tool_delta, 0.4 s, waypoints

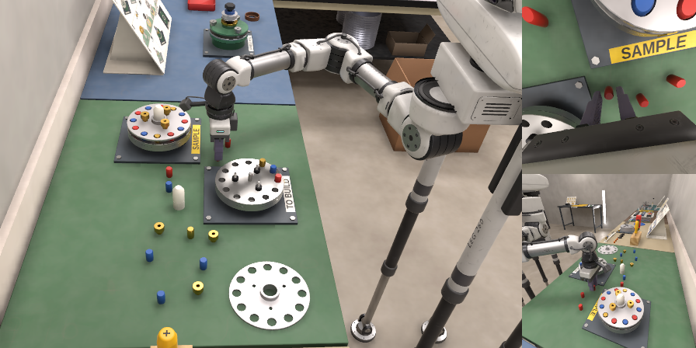R -44 841 1055, 0 100 1, -11 -1 99, 27. Base. Camera 1729, 5 65 76, 100 -8 0

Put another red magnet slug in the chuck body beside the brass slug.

R500500503500500500473 B500500500
